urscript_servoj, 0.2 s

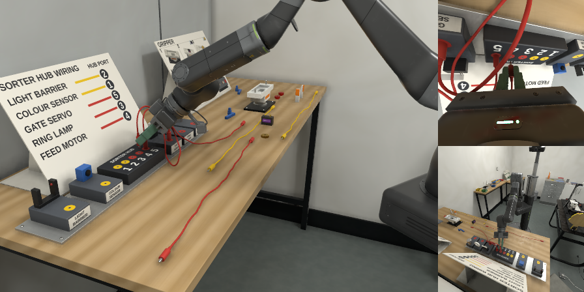R joints -44 59 61 31 16 -37, 638 518 80, 42 60 -69, -82 57 0, 11. Torso joints 460. Base. Camera -293 855 465, 78 -49 -39, -53 -85 0
servoj([-0.7614, 1.0291, 1.0580, 0.5370, 0.2871, -0.6529])
rq_move(230)
set_torso([0.460])
set_base([0.000, 0.000, 0.0000])

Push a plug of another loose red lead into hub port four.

servoj([-0.7600, 1.0371, 1.0567, 0.5523, 0.2820, -0.6692])
rq_move(255)
